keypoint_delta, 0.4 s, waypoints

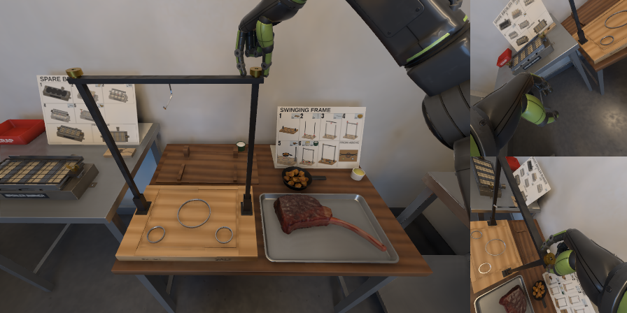R 42 137 448, 1 100 1, -64 0 77, 8, tips -1 31 124, 31 64 126, 7 44 70, -10 41 62, -22 41 56. L -577 412 74, 2 100 -2, 9 -2 -100, 42, tips 15 -18 124, 24 -75 125, 7 -76 125, -10 -40 66, -22 -39 60. Base. Head 0 41. Camera 1436, 0 65 76, 100 0 0

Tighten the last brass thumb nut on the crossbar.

R501500499494500508505500495t510511500i494489498m500500500r500500500l500500500 L501499500500501495499501504t500500500i500500500m500499500r500500500l501500499 B500500500
